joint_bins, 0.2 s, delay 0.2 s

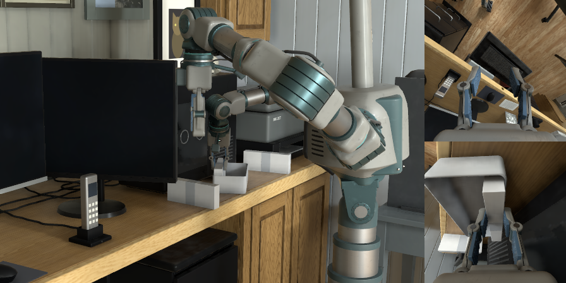R joints 122 76 -124 116 76 -92 127, 412 -469 903, 1 -35 -94, 100 3 0, 26. L joints 146 60 -109 110 -58 106 -118, 383 303 1161, 0 0 -100, -21 98 0, 50. Torso joints 302. Base. Camera 195 1702 1405, 11 -98 -19, -99 -11 1

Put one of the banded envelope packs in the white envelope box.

128 128 128 127 128 128 128 0 128 128 128 128 128 128 128 134 128 128 128 128
